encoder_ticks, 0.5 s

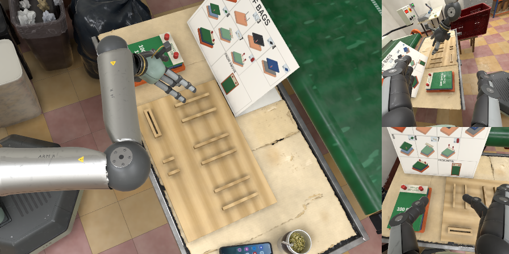R joints 101 38 -101 111 -71 -39 -111, 659 -174 992, 72 -6 -69, -3 -100 6, 69, tips 0 -44 145, 23 100 132, 0 43 147, -23 100 132. L joints 72 56 -52 94 -66 41 121, 567 139 1129, 2 -91 -41, -93 14 -35, 126, tips 0 76 145, 23 -74 147, 0 -74 147, -23 -74 147. Torso joints 700. Base. Camera 281 -616 2013, 29 24 -93, 82 -55 12
3193,2484,896,3314,1239,1604,788,69,0,-44,145,23,100,132,0,43,147,-23,100,132,2873,2683,1455,3121,1303,2512,3427,126,0,76,145,23,-74,147,0,-74,147,-23,-74,147,700,0,0,2048

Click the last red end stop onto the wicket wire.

done
